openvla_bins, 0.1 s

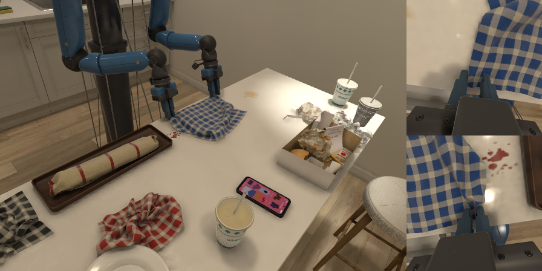R -136 -86 1071, 17 89 42, -68 41 -60, 11. L 55 -199 1240, 16 89 42, -68 41 -61, 25. Base. Camera 1560, 9 -77 -63

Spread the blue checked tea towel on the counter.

128 128 128 128 128 128 74 128 128 128 128 128 128 68 128 128 128
